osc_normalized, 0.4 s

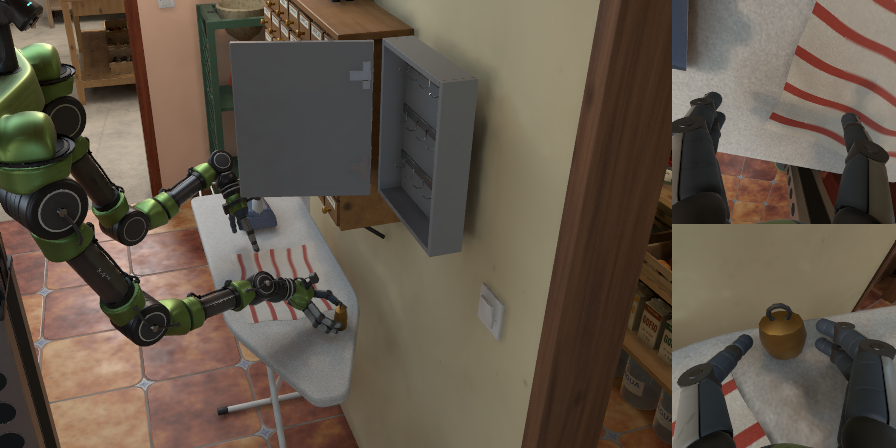R 707 -17 909, 76 -42 -50, -48 -88 0, 70, tips 0 -44 146, 12 43 147, -12 43 147. L 546 402 943, 18 -2 -98, 20 -98 6, 126, tips 0 75 145, 12 -74 147, -12 -74 147. Camera 246 -1487 2075, 26 83 -50, 95 -30 0

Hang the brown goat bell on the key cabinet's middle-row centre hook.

[0.000, 0.000, 0.000, 0.000, 0.000, 0.000, 0.06, 0.000, 0.034, 0.000, 0.000, -0.029, -0.002, 0.000, -0.029, -0.002, 0.000, 0.000, 0.000, 0.000, 0.000, 0.000, -1.00, 0.000, 0.000, 0.000, 0.000, 0.000, 0.000, 0.000, 0.000, 0.000]
